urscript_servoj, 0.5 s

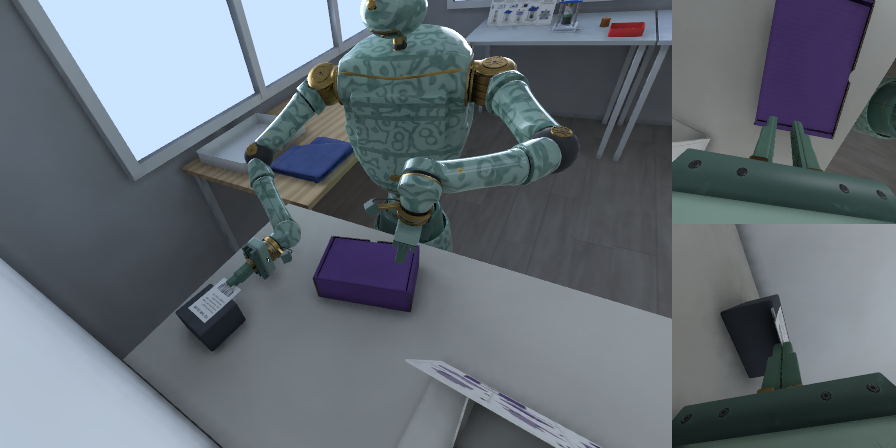R joints 68 39 -91 82 -10 -80 49, 693 -306 858, 95 -30 -4, 4 -1 100, 0. L joints 93 30 -79 87 122 -105 2, 558 111 935, 1 -21 -98, -100 -7 0, 20. Torso joints 264. Base. Camera 1076 256 1508, -66 -38 -65, -37 91 -15
servoj([1.1784, 0.6829, -1.5928, 1.4282, -0.1689, -1.3922, 0.8524]) # right
rq_move(255) # right
servoj([1.6207, 0.5252, -1.3764, 1.5131, 2.1283, -1.8268, 0.0425]) # left
rq_move(209) # left
set_torso([0.264])
set_base([0.000, 0.000, 0.0000])

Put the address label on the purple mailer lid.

servoj([1.2216, 0.7567, -1.5371, 1.5954, -0.0459, -1.4253, 0.7242]) # right
set_base([0.000, 0.000, 0.0001])
